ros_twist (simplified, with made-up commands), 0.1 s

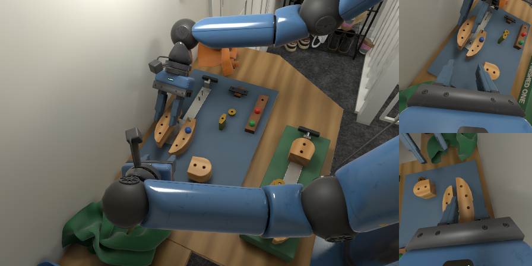R 623 115 86, 2 70 -71, 100 -2 0, 35. L 565 248 110, 25 -66 -70, -94 -35 -1, 52. Base. Camera 320 488 672, 28 -51 -82, -91 -40 -6

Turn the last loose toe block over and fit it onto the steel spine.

right_twist: {linear: {x: 0.000, y: 0.002, z: -0.029}, angular: {x: 0.00, y: 0.00, z: 0.00}}
right_gripper: {position: 0.025}
left_twist: {linear: {x: 0.000, y: 0.000, z: 0.000}, angular: {x: 0.00, y: 0.00, z: 0.00}}
left_gripper: {position: 0.052}
cmd_vel: {linear: {x: 0.000, y: 0.000}, angular: {z: 0.00}}
